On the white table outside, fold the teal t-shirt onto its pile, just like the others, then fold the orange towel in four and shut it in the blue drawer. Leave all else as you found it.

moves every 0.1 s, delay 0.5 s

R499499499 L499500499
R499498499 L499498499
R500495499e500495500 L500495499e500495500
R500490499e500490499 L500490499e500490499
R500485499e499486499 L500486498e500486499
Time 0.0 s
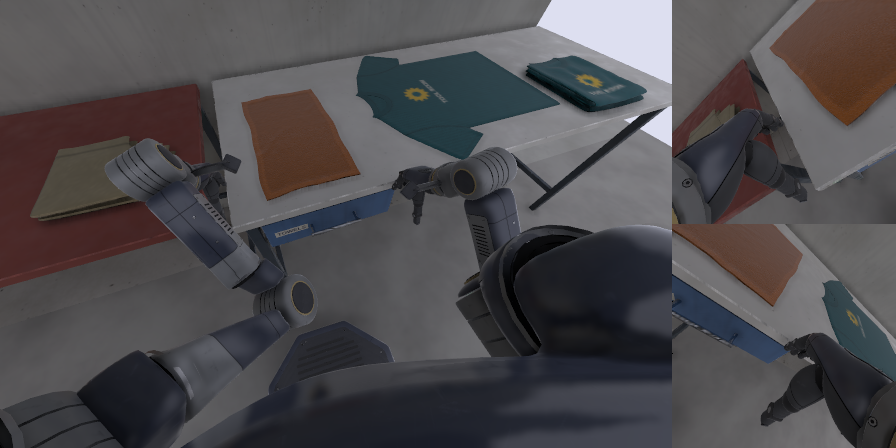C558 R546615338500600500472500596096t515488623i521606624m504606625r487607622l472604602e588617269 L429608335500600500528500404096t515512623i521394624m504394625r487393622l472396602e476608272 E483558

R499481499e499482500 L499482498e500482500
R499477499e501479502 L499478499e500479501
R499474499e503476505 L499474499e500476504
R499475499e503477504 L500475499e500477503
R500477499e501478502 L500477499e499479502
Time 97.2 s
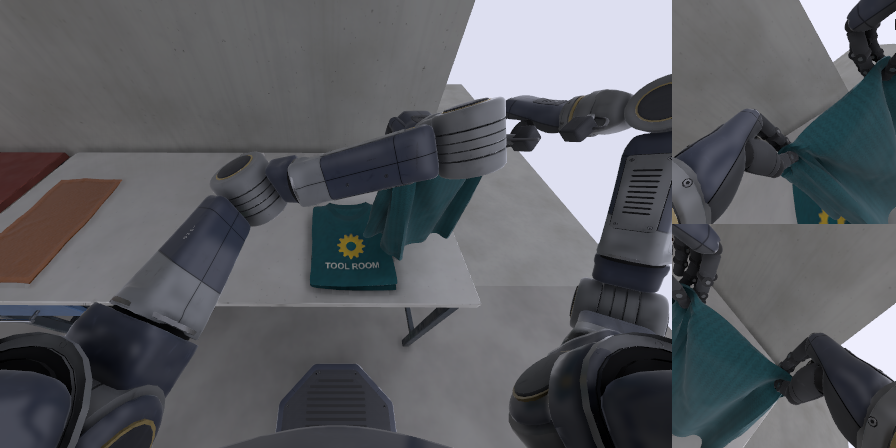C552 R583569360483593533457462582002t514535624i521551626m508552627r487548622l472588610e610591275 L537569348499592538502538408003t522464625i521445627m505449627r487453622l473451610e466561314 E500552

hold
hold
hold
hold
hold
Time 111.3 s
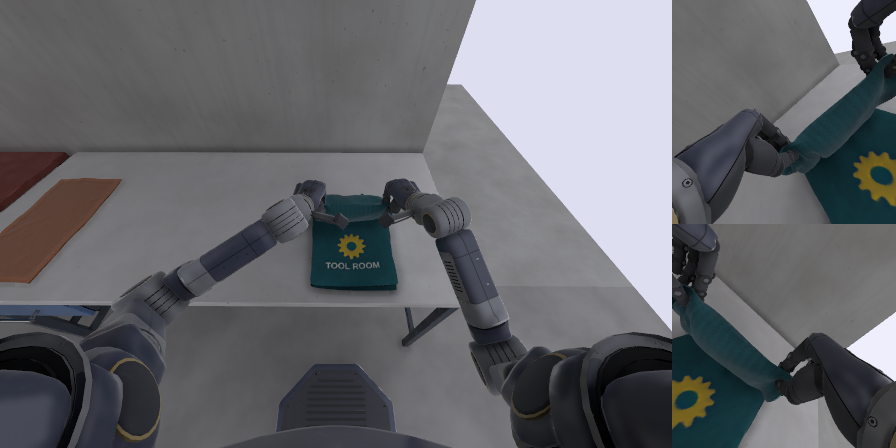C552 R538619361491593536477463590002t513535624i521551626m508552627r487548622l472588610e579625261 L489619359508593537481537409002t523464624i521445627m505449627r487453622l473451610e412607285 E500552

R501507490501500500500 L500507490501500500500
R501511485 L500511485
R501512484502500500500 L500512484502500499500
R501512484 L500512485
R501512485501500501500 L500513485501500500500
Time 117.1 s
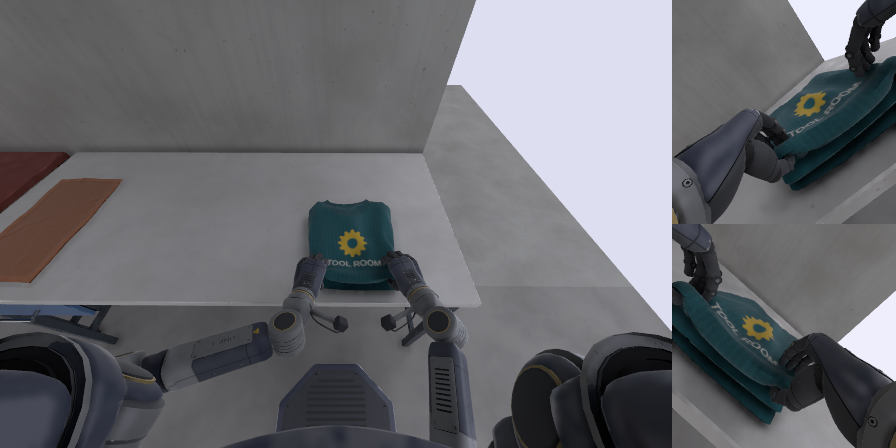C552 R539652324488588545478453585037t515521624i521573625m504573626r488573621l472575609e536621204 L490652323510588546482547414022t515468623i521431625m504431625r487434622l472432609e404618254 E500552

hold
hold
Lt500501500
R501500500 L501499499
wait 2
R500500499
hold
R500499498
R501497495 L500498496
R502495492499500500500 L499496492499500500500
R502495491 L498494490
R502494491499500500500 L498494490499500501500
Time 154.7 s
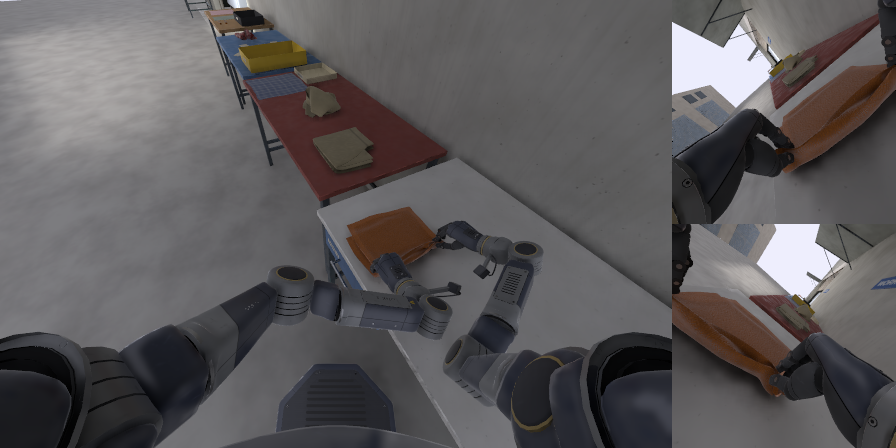C552 R587658352476591535448458574000t523537625i521556627m505548626r487547622l473549610e567629259 L539658327486591540529542414000t515463624i523447626m509448626r487453621l473451609e477608288 E500552

Le502497502
hold
hold
Rt498540478m501488493 Lt506459478i496526487r500499500
Rt496528487i498481492m500497496r499507501l498506501 Lt503472487i497515493m496506496r499492502l498494501
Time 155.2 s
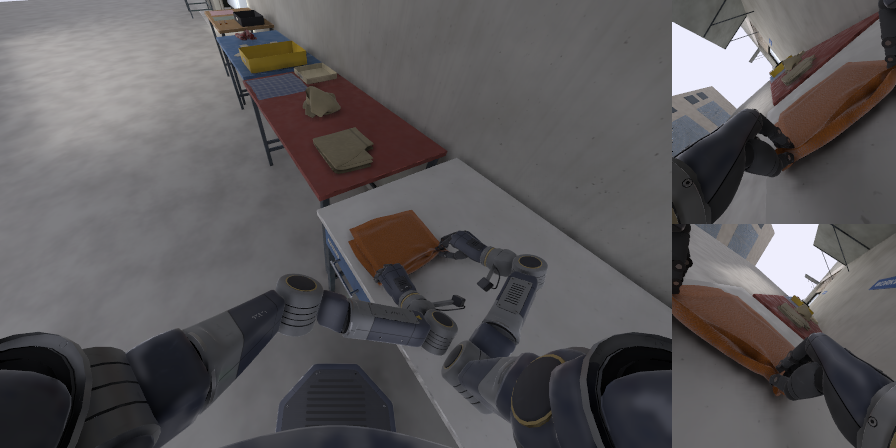C552 R589662348475590536448456573000t523537625i521556627m505548626r487547622l473549610e566630258 L540662324486590541529544415000t515463624i523447626m509448626r487453621l473451609e480609286 E500552

Rt493503497i500501498m500511499r499517501l497518501 Lt501499498i499493500m495489500r499482502l497482501
Rt492482500i501516499m500527500r499528502l499523500 L499499498t500519501i499481500m498482500r499475501l499475500
Rt493478500i503518498m500525500r500519500 Lt501522500i500480499m499480499r500483499l501481499
Rt495479500i501519498m500519500r501509498l501509499 Lt500520500i500482498m499485499r502491498
Rt499492500i500508499m500506500r501505498l502507499 Lt500507500i500493499m499493500r501494499l502494499
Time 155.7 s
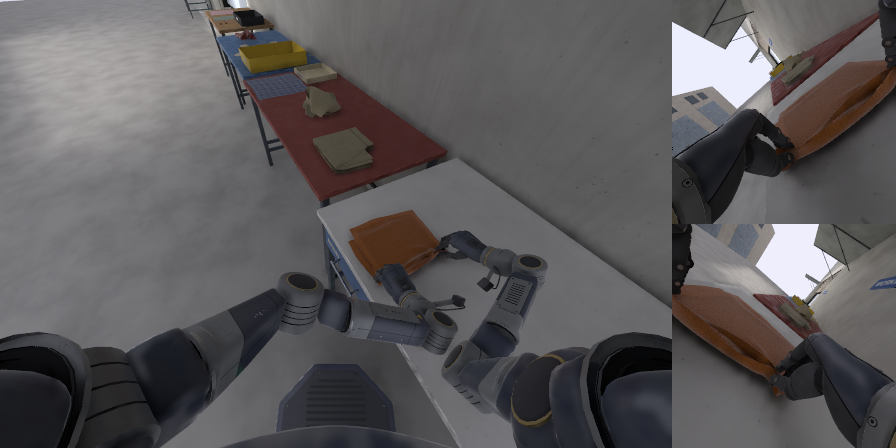C552 R589662348475590536448456573000t523537625i521556627m504547626r487547622l473550610e566630258 L541662324486590541529544415000t515463624i522447627m509448626r487453621l473450610e480608286 E500552

Rt500499500i500501500l501505499 Lt500501500
Rt501502500
R500500499i500498500 Ll500499500
hold
Rt500501500
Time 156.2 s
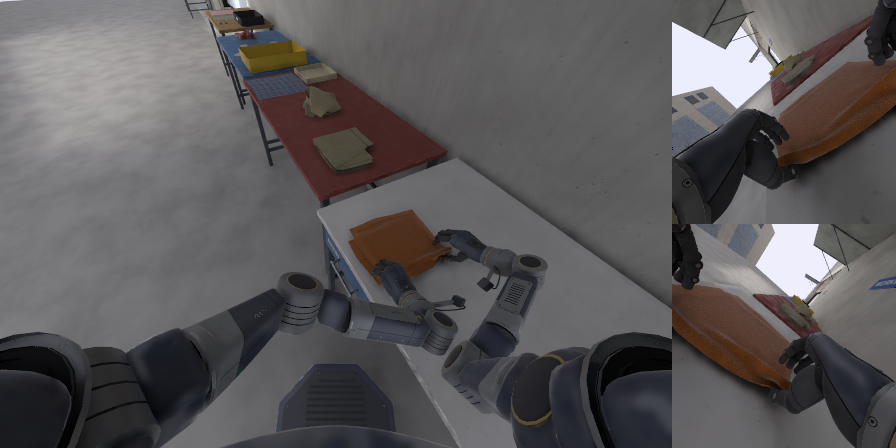C552 R589662348475590536448456573046t514516624i521577625m504577625r487572622l471574610e566630258 L541662323486590541529544415043t515483624i521424625m504425625r487428621l472425610e480608286 E500552

hold
hold
L500500499
R499499498
hold
L499499499
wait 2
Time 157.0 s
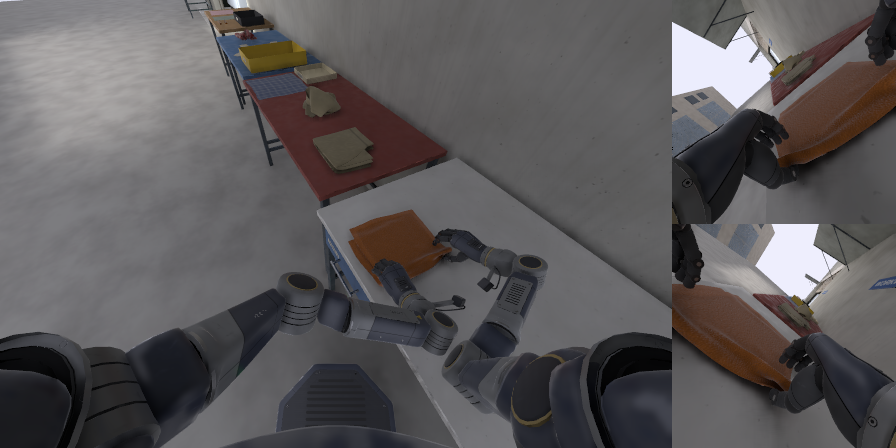C552 R589662348475590536448456573043t515518624i521576625m504576625r487577621l472578609e566630258 L541662323486590541529544415043t515482624i521424625m504424625r487424622l473421609e480608286 E500552

R501497496 L501497496
R503495493499500500500 L502496493
R503495492 L503495491499500500500
R503495492499500499500 L503495492
R503495492 L503496493499500499500
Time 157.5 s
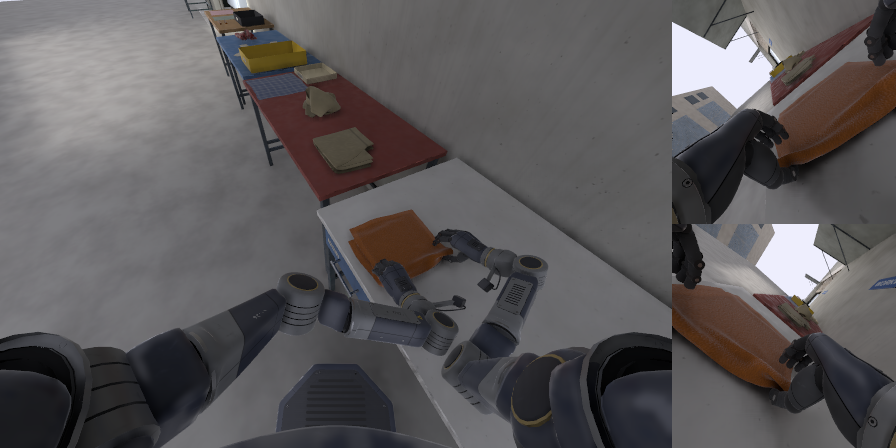C552 R589662348475590536448456573043t515518624i521576625m504576625r487577621l472578609e566630257 L541662323486590541529544415043t515482624i521424625m504424625r487424622l473421609e480608286 E500552

R502495493 L502497494
R502495493499500499500 L500497496
R503496493
R501497495 L499499499
hold
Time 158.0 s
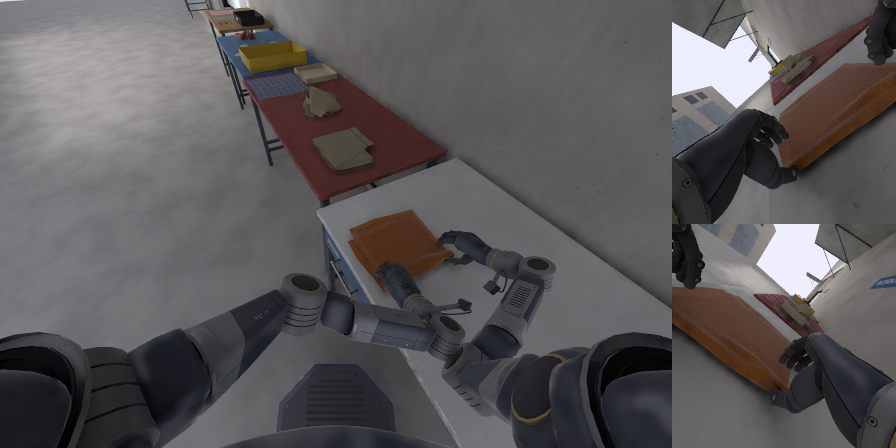C552 R591660345476591535448458574043t515518624i521576625m504576625r487577621l472578609e566630257 L542660320486590540529543414043t515482624i521424625m504424625r487424622l473421609e482608285 E500552

R499499499
hold
R499498500t500496500i500504500m500504500r500504500l500504500 L499498500499500500500
R498492503499500499500 L498492503498500500500
R496486506498501498500 L497485505497500499500
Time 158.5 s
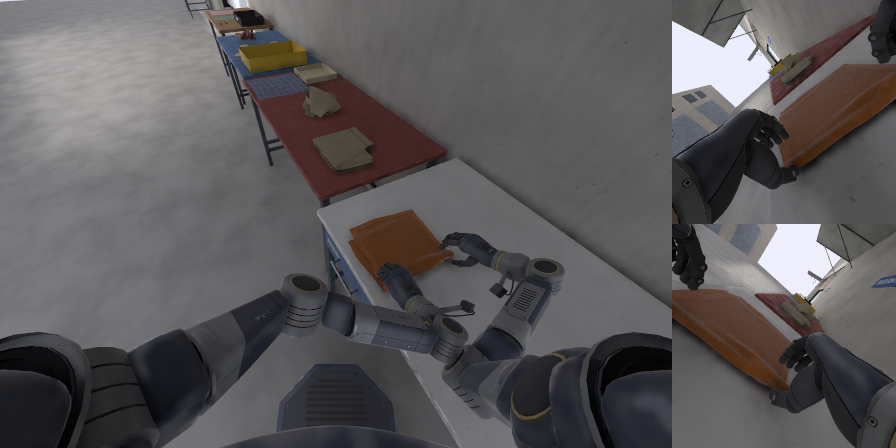C552 R593658342477591534447459574043t515518624i521576625m504576625r487577621l472578609e566630256 L543659319486591540530542414043t515482624i521424625m504424625r487424622l473421609e482608285 E500552

R495483507497501498500 L496482507497500498500
R495483507497500498500 L495482507497500499500
R495483508497500498500 L495483507497500499500
R495485509497500498500 L495484508496501499500
R493491516497501498500 L492491517495501498500e489494512
R491498523496502497500 L488498526495500498500e485495513
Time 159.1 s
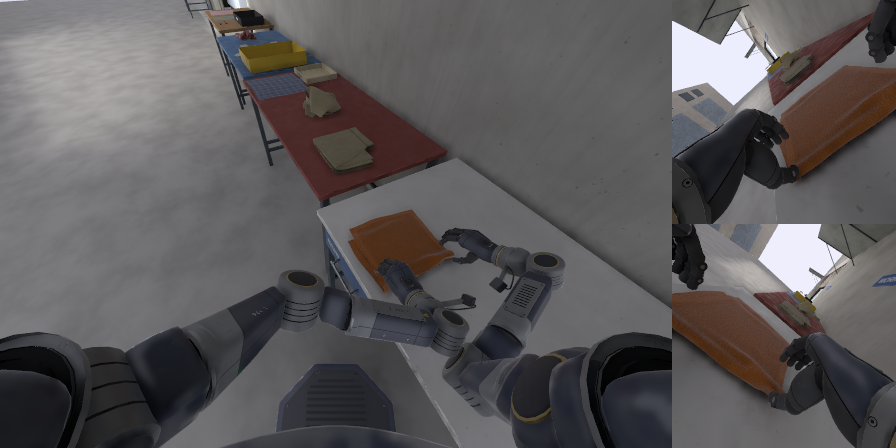C552 R592655344478592532447462576050t515514624i521579625m504580625r487580621l472582609e566630257 L542655321487592537530539413043t515482624i521424625m504424625r487424622l473421609e481607287 E500552

R490502527495503497500 L486502530495500498500e484497511
R490503528494503497500 L486503530494500498500
R490502528495503497500 L486502529494500498500
R491501527495503496500 L486502528494501498500
R491501527495503496500 L487502529494501498500
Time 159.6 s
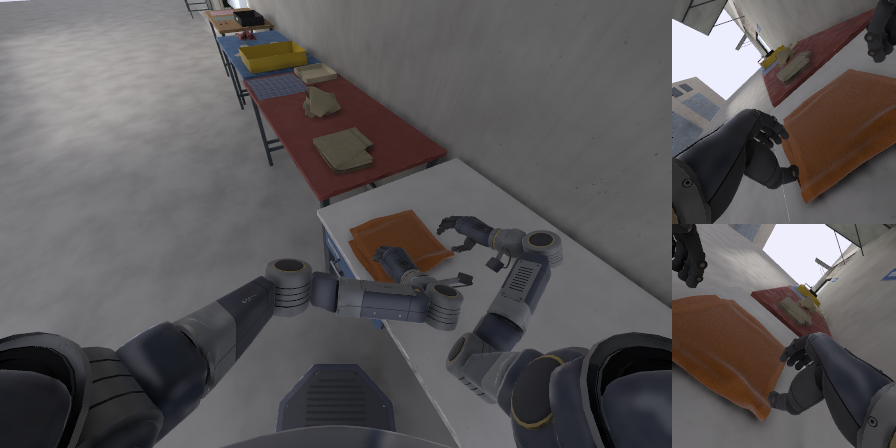C552 R589648351482595526447469579051t515514624i521579625m504580625r487580621l472582609e569628261 L539648328490595529530531410043t515482624i521424625m504424625r487424622l473421609e475605293 E500552

R491501527495503497500 L487502530494500498500
R490502527495503497500 L486502530495500497500
R490502527495503496500 L486503529495500497500e491493508
R490502527495503496500 L486502529494500498500
R491502527495503497500 L486502529494500498500
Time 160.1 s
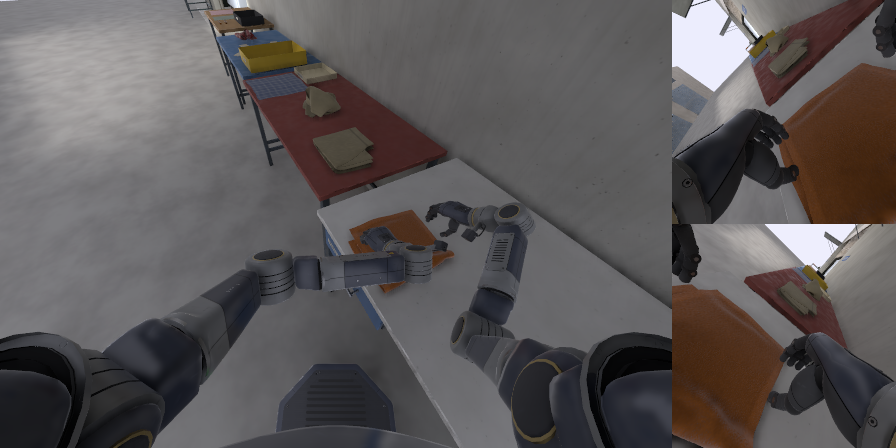C552 R585650366490598516450481584051t515514624i521579625m504580625r487580621l472582609e572624271 L532650344494598518530519407043t515482624i521424625m504424625r487424622l473421609e467604297 E500552

R491502527495503497500 L486502529494500498500
R491501526496503496500 L487502527495501498500
R494500515 L492500516
L497499504499500499500
L499499498
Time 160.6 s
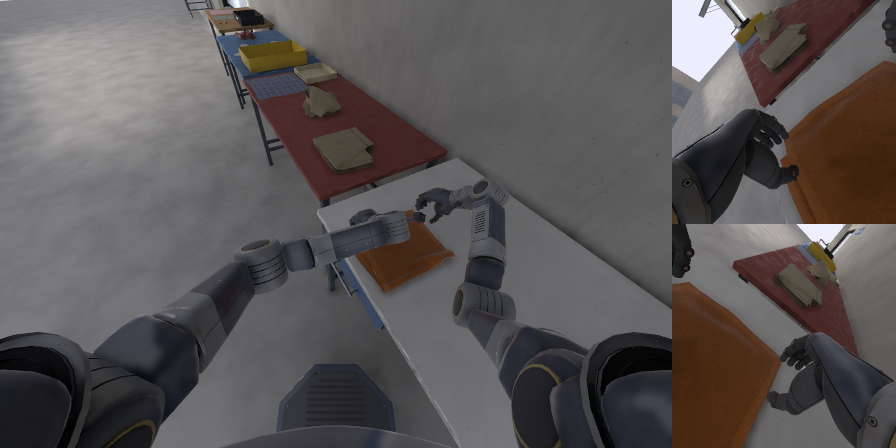C552 R581652382496600505454494589051t515514624i521579625m504580625r487580621l472582609e573616284 L526652361497600506531506405043t515482624i521424625m504424625r487424622l473421609e462600301 E500552

R500498498500500500500
hold
hold
hold
hold
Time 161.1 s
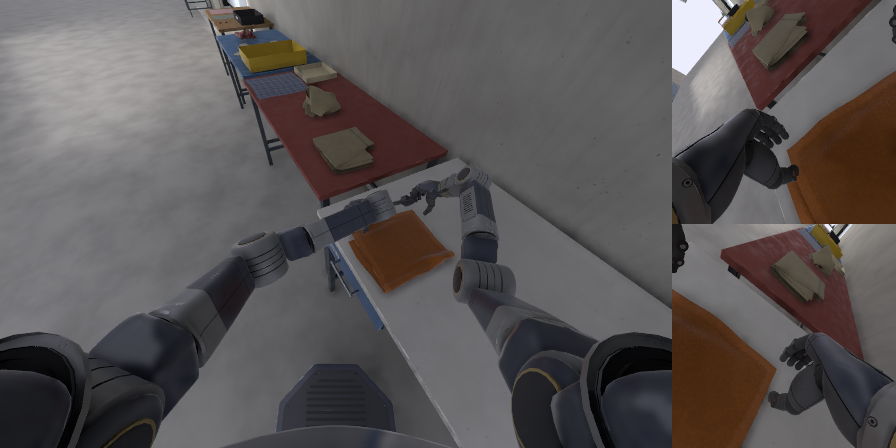C552 R578653390500600500457500590051t515514624i521580625m504580625r487580621l472582609e573607293 L522653370500600499530499405043t515482624i521424625m504424625r487424622l473421609e462597303 E500552

R499503498 L499503499t500497500i500502500m500501500r500503500l500504500
R499507498 L498507500t501484498i500508499m500505499
R499509498 L498509500t500496500i500502500m500502500
R499509499 L498509500t501484496i500509498m500506498
R498509499 L497509500t499506501i500499500m500501500
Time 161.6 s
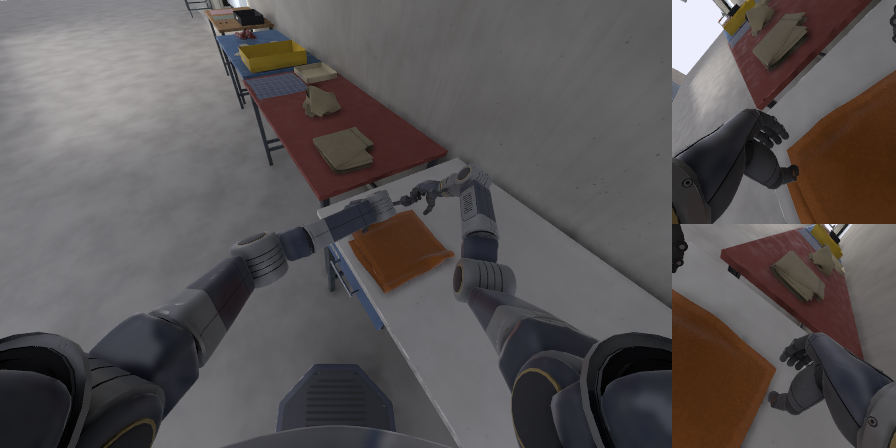C552 R578653390500600500457500590051t515514624i521580625m504580625r487580621l472582609e573606293 L522653370500600499530499405043t515482624i521424625m504424625r487424622l473421609e462597303 E500552

R498508498 L497509500
R499508498 L497509501i500496501m500498501
R499509498 L498508501
R499508499 L498508500
R499508498 L498509500
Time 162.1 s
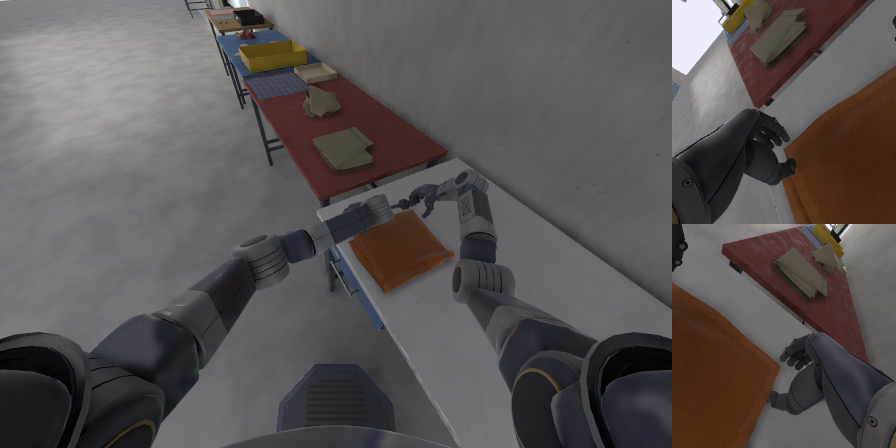C552 R578658390500600499457500590051t515514624i521579625m504580625r487580621l472582609e573607293 L521658370500600499530499405024t516469622i521432624m504429624r487427622l473425609e462598302 E500552

R498508498 L497509500
R498508498 L497508500
R499505498 L498505500t501500500
Lt501499500
hold
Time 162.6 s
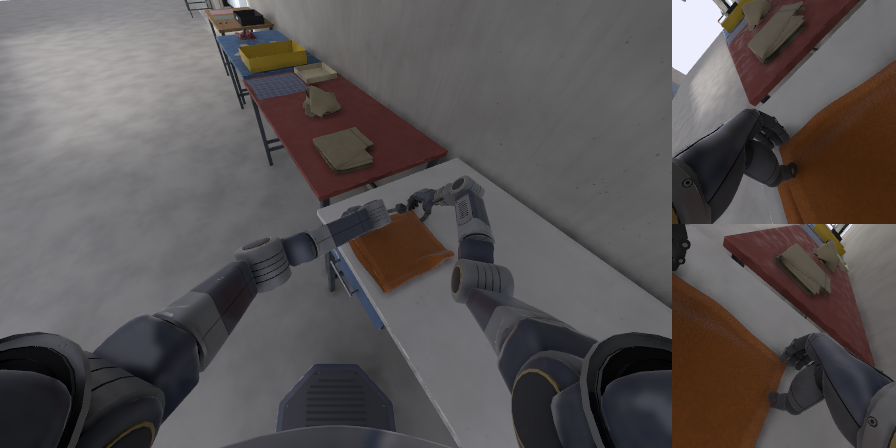C552 R578663390500600499456500590051t515514624i521580625m504580625r487580621l472582609e572607293 L520663371500600499530499405036t514478624i521428625m504428625r487427622l473425609e463599301 E500552

Rt500499501
R499501499t500504501i500497501m500496500r500497500l500496500 Lt501496500i500503500m500503500r500503500l500503500
Rt500506500i500495500m500495500r500495500l500494500 Lt501495500i500504500m500505500r500505500l500505500
Rt500505500m500495500r500495500l500494500 Li500504500r500505500l500505500
Rt500505500i500494500m500495500r500495500l500494500 Lt501495500i500504500m500505500r500505500l500505500
Rt500504500m500495500r500495500l500494500 Lt501495500i500504500m500505500r500505500l500505500
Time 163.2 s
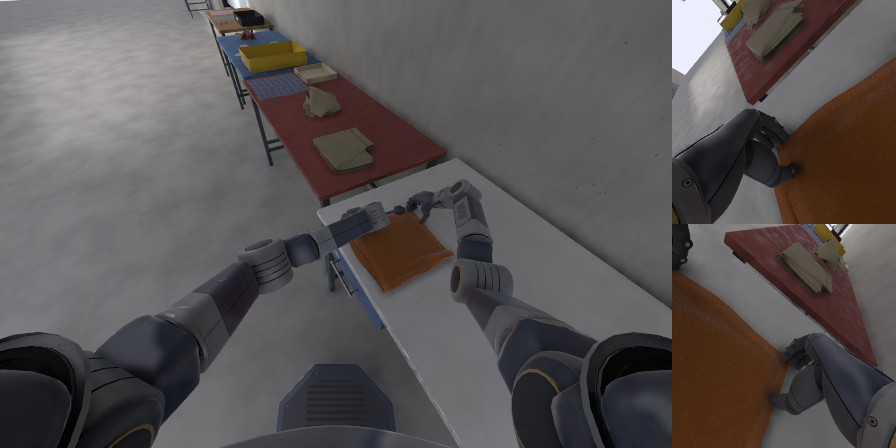C552 R578666390500600500457500590051t515514624i521579625m504580625r487580621l472582609e572607294 L520665372500600499530499405036t514479624i521428625m504428625r487427622l473425609e465600301 E500552

Rt500505500i500495500m500495500r500495500l501494500 Li500504500m500505500r500505500l500505500
Rt500505500i500494500m500495500r500495500l501495500 Lt500495500i500505500m500505500r500505500l500505500
Rt500505500i500494500m500495500r500495500l500495500 Lt500494500i500505500m500505500r500505500l500505500
Rt500506500i500494500m500495500r500495500l500495500 Lt500494500i500505500m500505500r500505500l500505500
Rt500506500i500494500m500495500r500495500l500495500 Lt501493500i500505500m500505500r500505500l500505500
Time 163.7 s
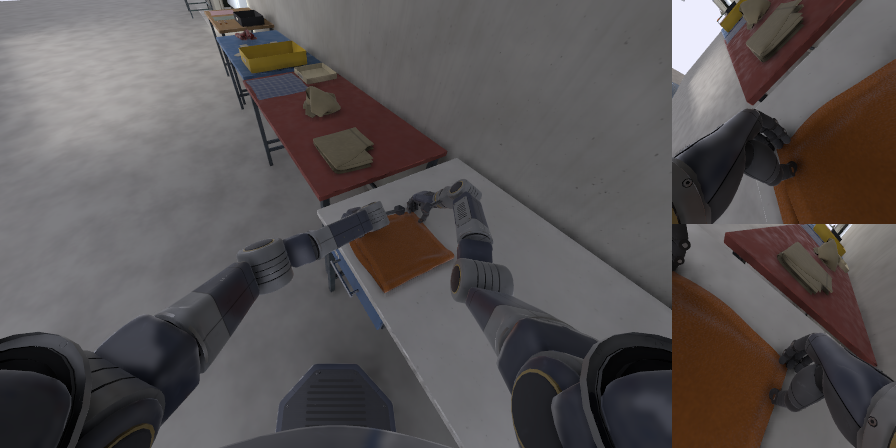C552 R578666391500600500457500590039t515519625i521574625m504573625r487574621l472574609e572607294 L520665372500600499530499405028t515476624i521433625m504434625r487434622l472432609e465600301 E500552

Rt500506499i500494499m500495500r500495500l500495500 Lt501498499i500506500m500505500r500505500l500505500
Rt500506499i500494499m500495500r500495500l500495500 Li500506500m500505500r500505500l500505500
Rt500506500i500495500m500495500r500495500l500495500 Li500506500m500506500r500505500l500505500
Rm500496500r500495500l500495500 Li500507500m500506500r500505500l501506500
Rt500504500i500496500m500496500r500495500l500495500 Li500507499m500506499r500505500l501506500
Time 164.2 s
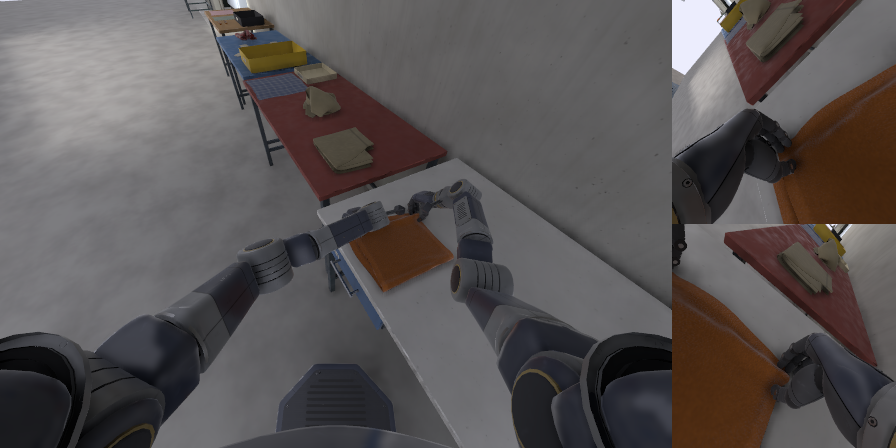C552 R578665391500600500457500590025t515525625i521566626m504566625r487566621l472565609e572607294 L521665372501600499530499405017t514473625i521439626m504441625r487441622l472440609e465600301 E500552

Rt500506500i500494500m500495500r500495500l500495500 Lt501493499m500503499r500505500
Rt500506500r500495500l500495500 Lt502476493i499512495m501506497
Rt500507500i500494500m500495500r500495500l500495500 Lt504463485i498518491m501509495
Rt500505499i499493499m500495500r500495500l501495500 Lt505460480i497521489m501510494
Rt500503499i499492498m500494500r500495500 Lm501511494
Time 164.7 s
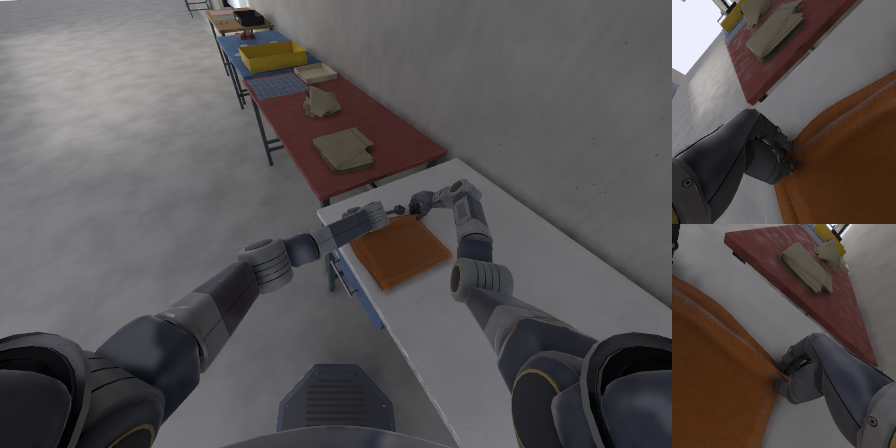C552 R578665390500600500457500590011t515532625i521558626m504558625r487558622l472557609e572607294 L520665372500600499530499405009t515473624i521448626m504449626r487449622l472448609e465600301 E500552

Ri499496499m500493499r500496500 Lt505461480i497523488
Rt501514496i499492497m501497498 Li497524487m502512494
Rt503530489i498484494m501494496 Lt505461479
Rt505543479i498477489m501490493 Lt505460479
Rt506546475i498473487m501488493
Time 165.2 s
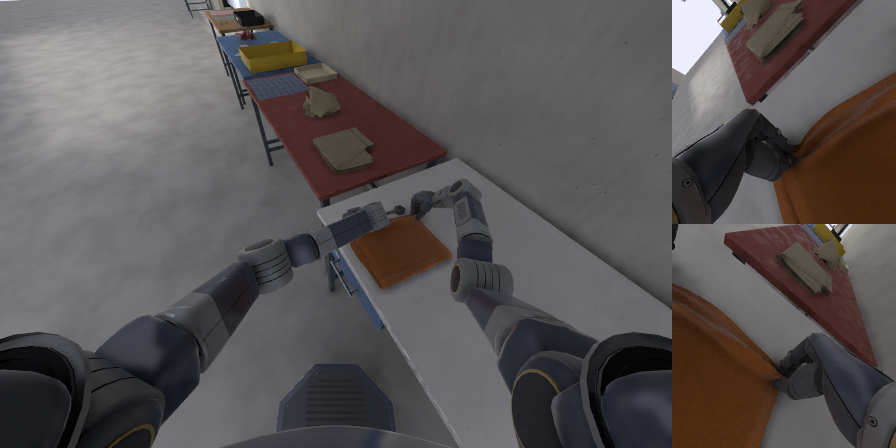C552 R578665391500600500457500590005t515534626i521554627m504553626r487550622l472550609e572607294 L521665372501600499530499405000t515465623i521451625m504452625r487453622l473451609e465600301 E500552

hold
hold
Rt506545475
hold
hold
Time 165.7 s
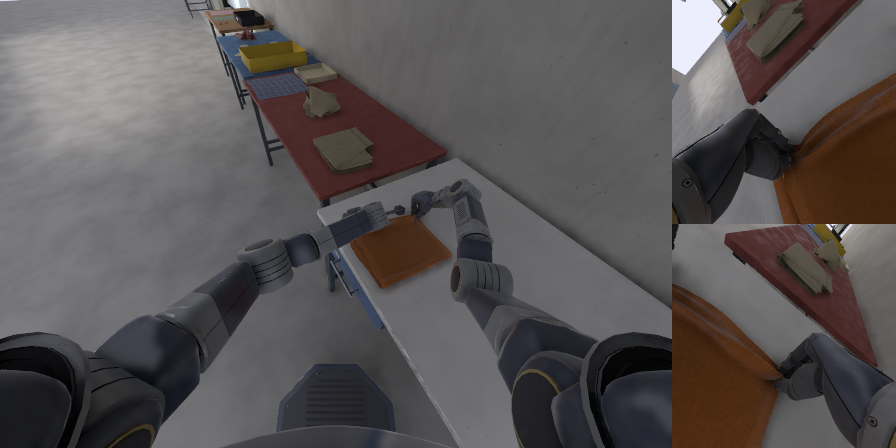C552 R578665391500600500457500590001t514536625i520553626m503551625r487547622l473549609e572607294 L521665372501600500530499405000t516464624i521451625m503453625r487453622l473451609e465600301 E500552

Rm499488493
Rt506545474
hold
Rt507545475i496472486m504488494
hold
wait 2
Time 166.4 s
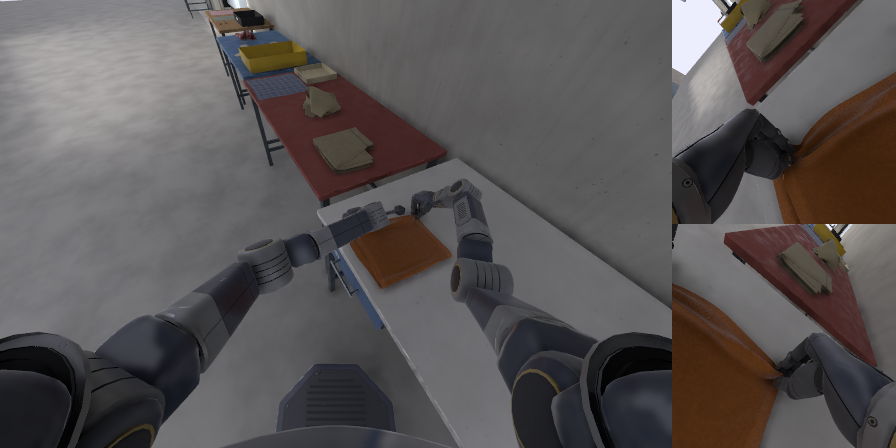C552 R578665391500600500457500590000t515537625i522553626m502551625r487547622l473549609e572607294 L521665373501600499530499405000t516464624i521451625m503453625r487453622l473451609e465600301 E500552

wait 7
R500498498 L498499498
R501493497 L498494497
R501490497 L498491497e496496504
R501488496 L499489497
R501487496 L499488496
R501487497 L499488497
R501487498 L499488498
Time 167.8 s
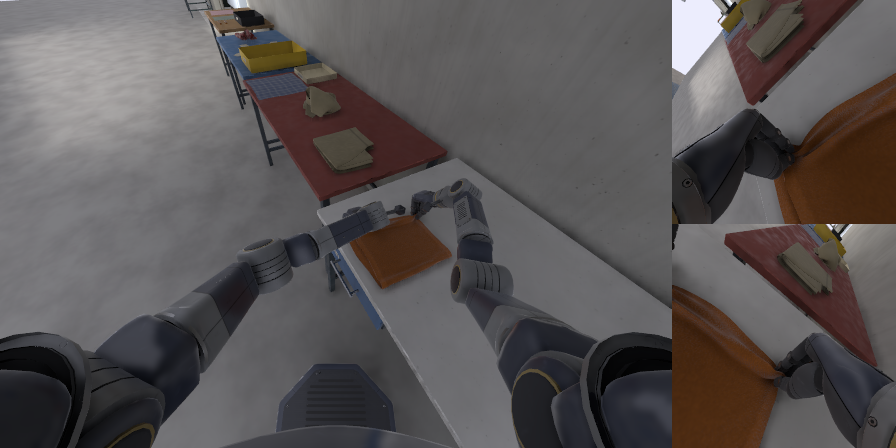C552 R578665390500600500457500590000t514537625i522553627m502551626r487547622l473549609e572607294 L521664372500600499530499405000t516464624i521450625m503452625r487453622l473451609e464600301 E500552

R501488497 L500488498
R501488497e505499500 L499489497
R501488497e506498500 L500489497
R501487497 L499489497
R500488498 L499489497
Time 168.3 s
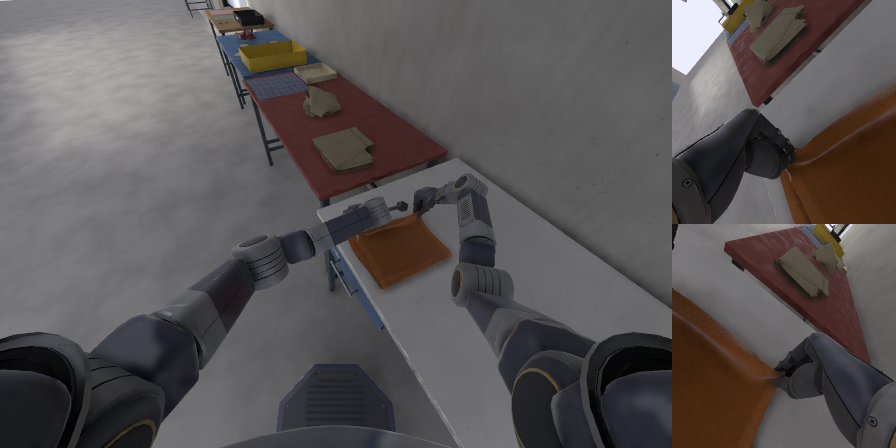C552 R578659389500600500457500590000t514537625i522553627m502551626r487547622l473549609e572608292 L521659371500600499530499405000t516464624i522450625m503452625r487453622l473451609e462598302 E500552

R500493498
L499498499
L499499499
hold
R500498499
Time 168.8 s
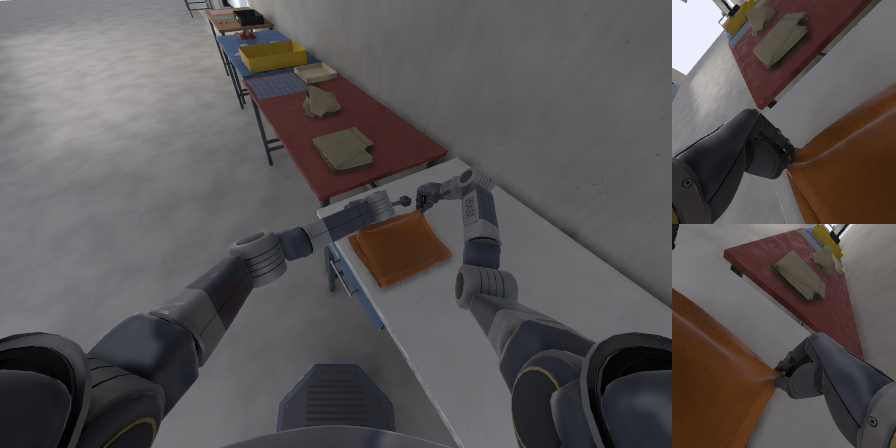C552 R579653388500600500457500590000t514537625i522553627m502551626r487547622l473549609e574609291 L521653370500600499530499405000t516464624i522450625m503452625r487453622l473451609e461597303 E500552

R501494495 L501495494
R503490491 L504489488501501500500
R504489488 L505486484
R504489487 L505486483500501500500
R504488487 L505486484
R504489488 L505486484499501500500
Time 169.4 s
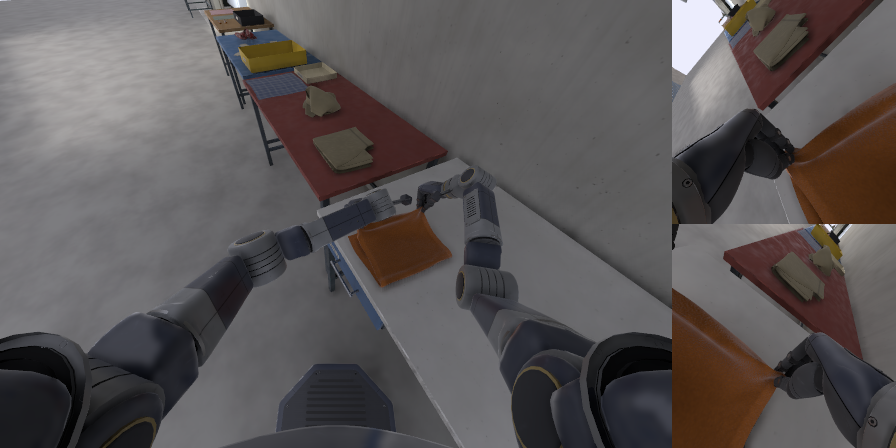C552 R579651387500600500457500590000t514537625i522553627m502551626r487547622l473549609e574609290 L522651369500600499530499405000t516464624i522450625m503452625r487453622l473451609e461597303 E500552

R504489488 L506486484500502500500
R504488487 L506486484500502500500
R504488487 L505487484e502495503
R504489488 L506486484500501500500
R504489488 L505486485
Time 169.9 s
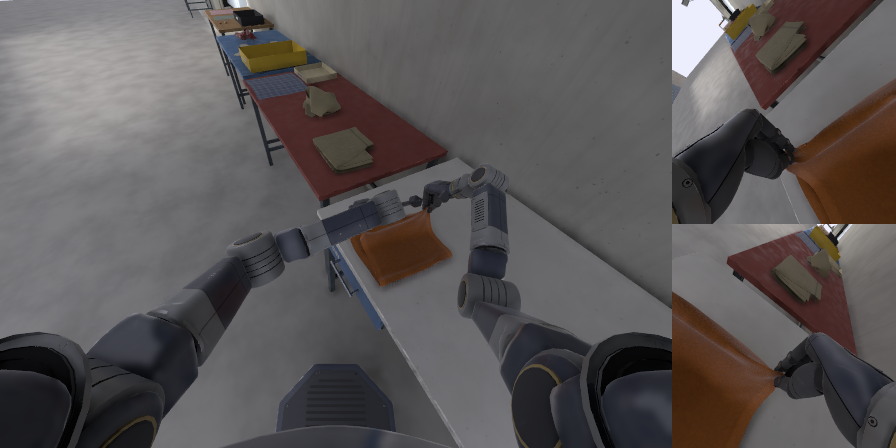C552 R582646381500600500457500590000t514537625i522553627m502551626r487547622l473549609e575612287 L525644362500600500529500404000t516464624i522450625m503452625r487453622l473451609e460598303 E500552

R504489488 L505486485500501500500
R504489488 L506486484499502500500
R504488487 L506486484
R504488487 L505486484500501500500
R504489488 L505486484
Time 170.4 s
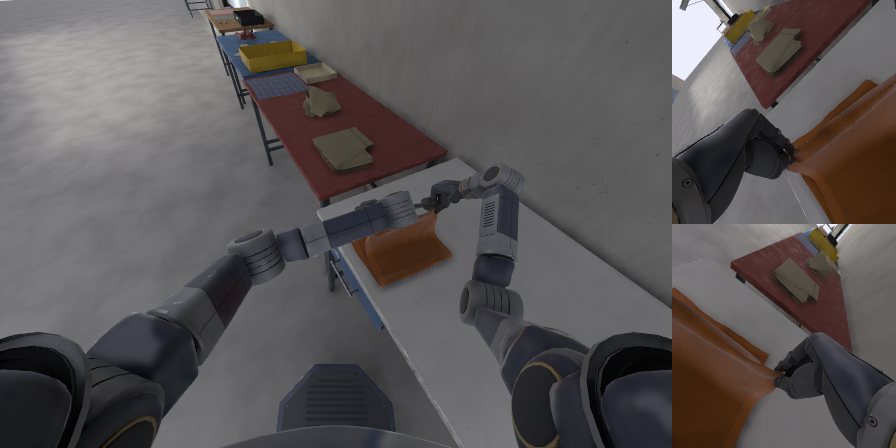C552 R584640375500600500457500590000t514537625i522553627m502551626r487547622l473549609e576614284 L529637353500600500527500404000t516464624i522450625m503452625r487453622l473451609e460596304 E500552

R504490487 L505489484500501500500
R504492485 L504492484500502500500
R504494484 L504493483500502500500
R504494484 L505494482500502500500
R505493484 L504494482500502500500
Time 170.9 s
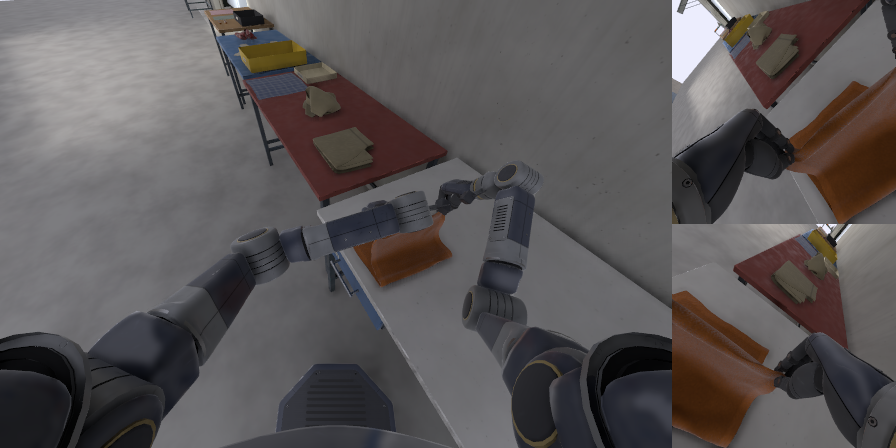C552 R587634369500600500457500590000t514537625i522553627m502551626r487547622l473549609e577615282 L532629345500600500524500403000t516464624i522450626m503453625r487453622l473451609e463595304 E500552

R505494484 L504494483500502500500
R505494485 L504494484499502500500e504496501
R505493485 L504494483499502500500
R505493484 L504493483500502500500
R504494484 L504494483500502500500
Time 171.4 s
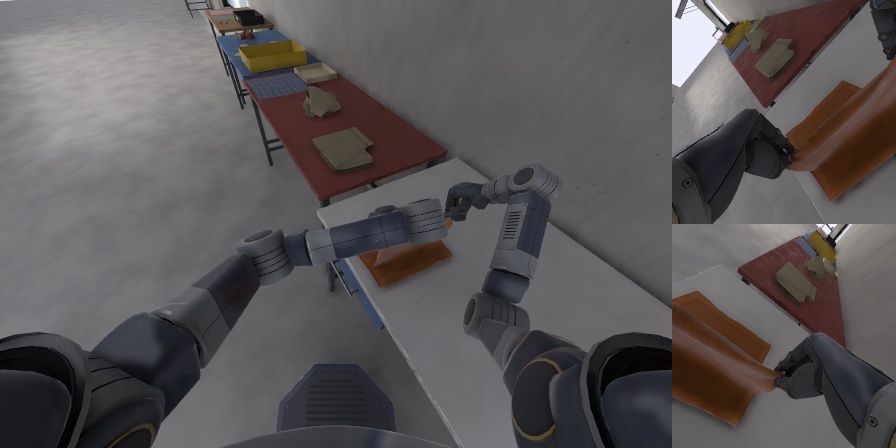C552 R590630361500600500457500590000t514537625i522553627m502551626r487547622l473549609e578617278 L535625336500600500521500402000t516464624i522450626m503453625r487453622l473451609e465595304 E500552

R503496489 L502496488
L500498495
hold
hold
hold
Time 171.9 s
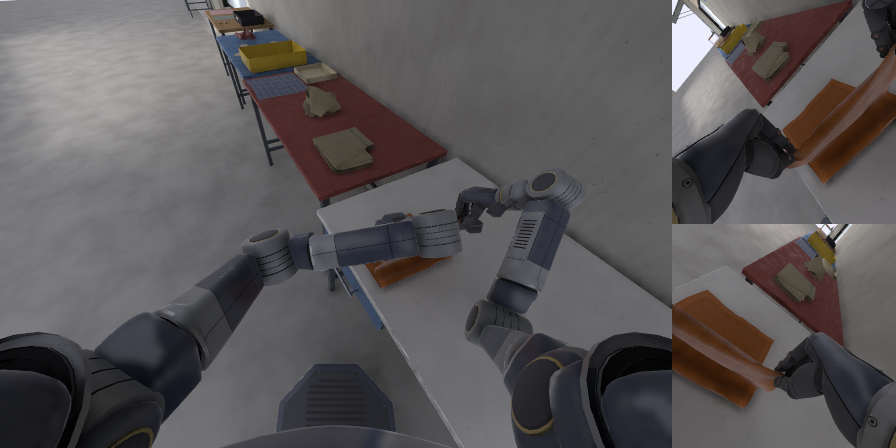C552 R593627353500600500457500590000t514537625i522553627m502551626r487547622l473549609e579619275 L538622327500600500518500402000t516463624i522450626m503452625r487453622l473451609e468595303 E500552

hold
hold
hold
hold
hold
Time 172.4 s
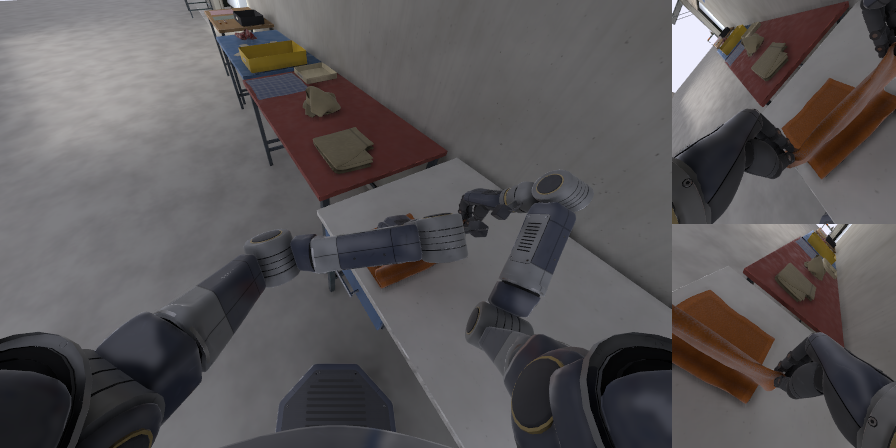C552 R593627351500600500457500590000t514537625i522553627m502551626r487547622l473549609e579619274 L539622326500600499517499401000t516463624i522450626m503452625r487453622l473451609e469595303 E500552

hold
hold
hold
R502495495501500500500 L500494496501503500500
R504490491503500501500 L502490492503505500500
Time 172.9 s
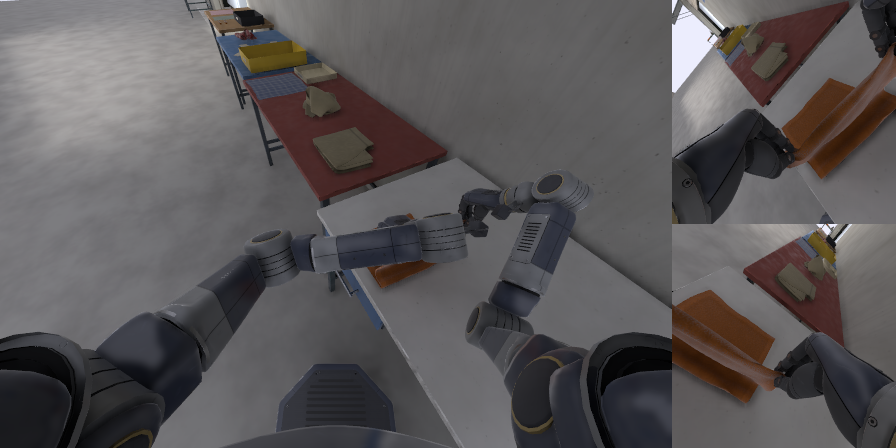C552 R593627351500600500457500590000t514537625i522553627m502551626r487547622l473549609e579619274 L539622326500600499517499401000t516463624i522450626m503452625r487453622l473451609e469595303 E500552

R505489489503500501500 L502488491503505500500
R505489488503500501500 L502488491503506500500
R505489489503500501500 L503488491503506501500
R505489490502500501500 L502488492503506501500
R505490489502500501500 L502488492503506500500
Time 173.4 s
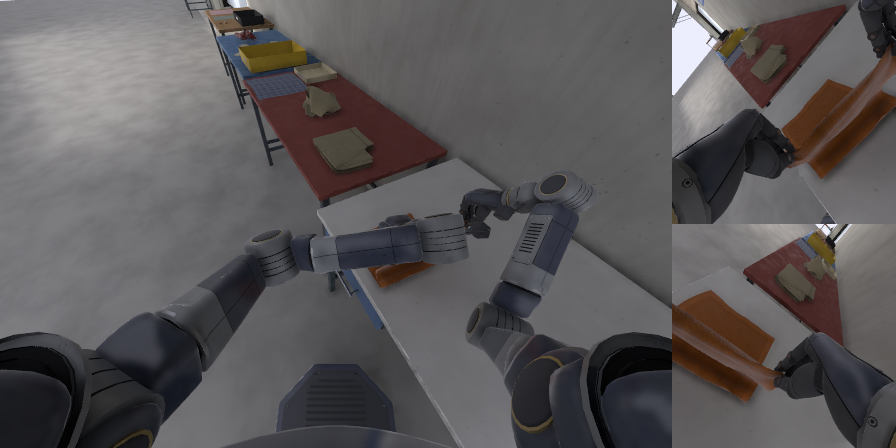C552 R594625350499600501457499590000t514537625i522553627m502551626r487547622l473549609e579619274 L539620325500600501514501401000t516463624i522450626m503452625r487453622l473451609e469594303 E500552

R505490489503500501500 L502489491503506500500m502512493
R505495488 L503494488502505500500
R506500487 L505500486500503500500
R506502486 L505503486500503500500e505499498
R506503486 L505503486500503500500e504499499
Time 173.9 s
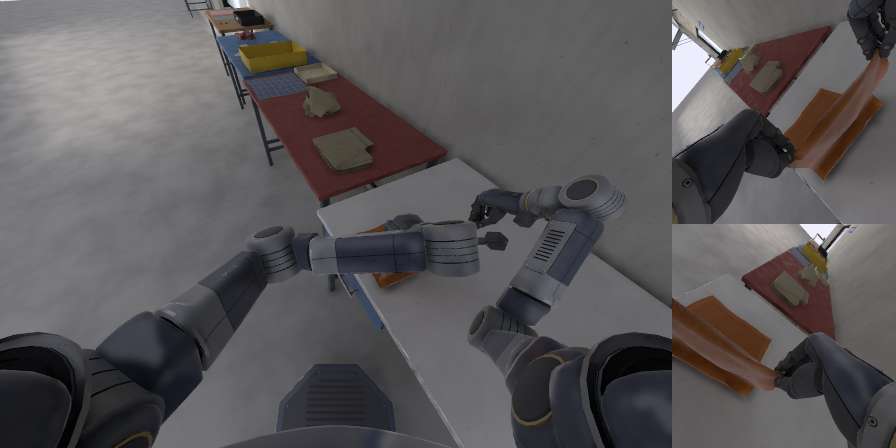C552 R597620344497600506457494590000t514537625i522553627m502551626r487547622l473549609e580620272 L541614321500600506504506400000t517462623i522449626m503453625r487453622l473451609e470592304 E500552

R506503486 L504503485500503500500
R506503486 L504503485500503500500
R506503486 L505503486500503500500
R505503486t507545475 L506503486500503500500t505471482m501507496
R505502486 L506503486500503500500t505471482
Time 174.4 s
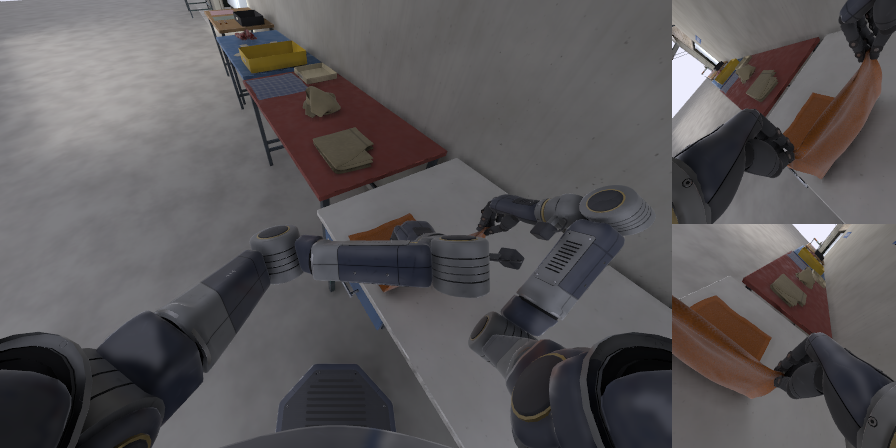C552 R600619338496600508457491590000t514538625i522553627m502551626r487547622l473549609e580621269 L544613315501600509496509400000t517461623i522448626m504453625r487453622l473451609e472592303 E500552

R504502488 L504503488
R500504496m503487493 L500504495t504473484i497521489m501502497r500496500l500496500
R496506505 L495505504500499500500
R493506509 L493506509500498500500t505471482i497522488m500503496
R493505509 L494506509500498500500t503478488i497519491m499502498
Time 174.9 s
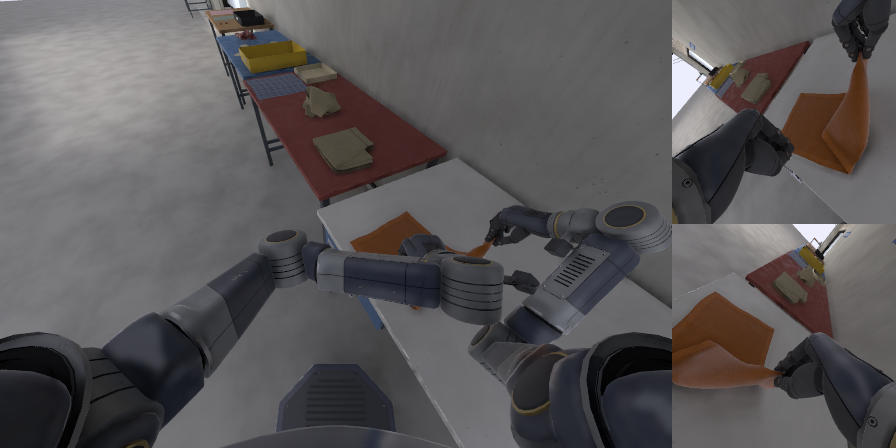C552 R604621330496600508457491590000t514538625i522554627m502551626r487547622l473549609e580623266 L548615307501600509491509401000t516454621i522449626m504458623r487453622l473451609e476592301 E500552

R496503505 L496504505t501486493i498515494m499500500
Lt501495496i499510496m500498501
Lt499503500i498505498m500496502
Lt499508502i498501500m500495503
Li499501500
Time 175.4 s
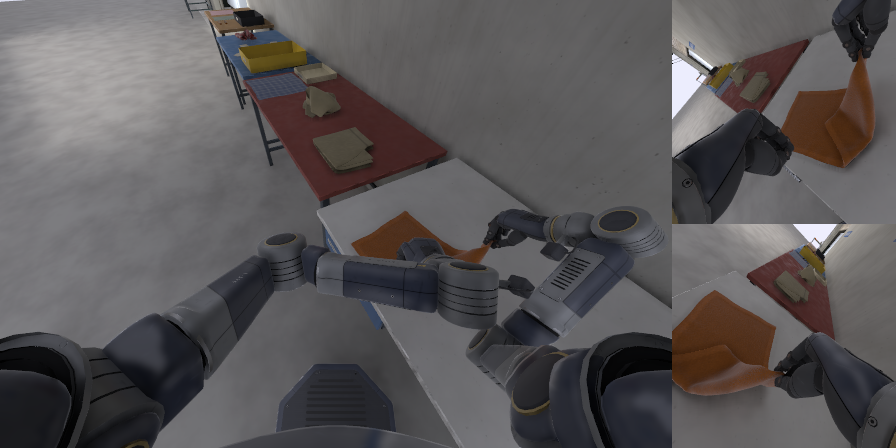C552 R603624331496600508457492590000t514538625i522553627m501551626r487547622l473549609e579624264 L547618308500600508492508401000t516453621i522448626m504456622r487450622l473448609e475594301 E500552

R500502499 L497502504499498500500t499507501i500499500m499494502r500497500l499498500
R502508498499500500500 L492508513499495500500t499515502i502485503m499485502r500490501l498487502
R503514498499499500500 L489513520499493499500t499526502i501473502m500475502r499473501l498476502e487504503
R504515498499499499500 L488515522499493499500t500527501i500469500m500474500r500470500l500473500
R504515498 L488515522499493500500i498479498
